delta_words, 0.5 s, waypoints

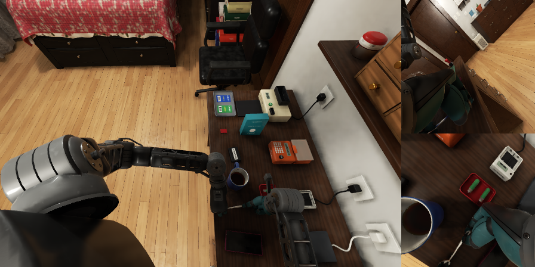R 190 752 83, -72 70 -6, 69 72 5, 0, tips 15 37 124, 16 57 125, 6 44 74, -10 40 66. L 74 773 76, 18 97 -17, 4 16 99, 0, tips 21 -44 81, 17 -47 124, 6 -44 74, -10 -40 66. Base. Camera 789, 0 87 50, 100 0 0

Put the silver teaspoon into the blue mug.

R right 0 open 1t501510497i502490498m500500498r500500498 L down 1t499500500i499500500m500500500r500500501 B500500500
